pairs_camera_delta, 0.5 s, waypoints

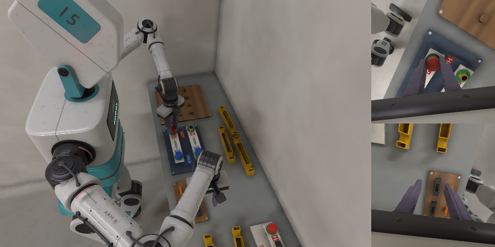R 72 288 940, 1 68 73, -98 17 -14, 53. L -62 25 1253, 2 68 73, 65 -56 51, 30. Base. Camera 991, -2 -68 -73

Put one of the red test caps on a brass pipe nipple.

R: position x=+0 y=+0 z=+0 rotation rx=+0.0 ry=+0.3 rz=+0.4 | L: position x=+1 y=+1 z=+1 rotation rx=+1.1 ry=+45.6 rz=+48.9 grip=-30 | base forward=+0 left=+0 turn_left=+0.0
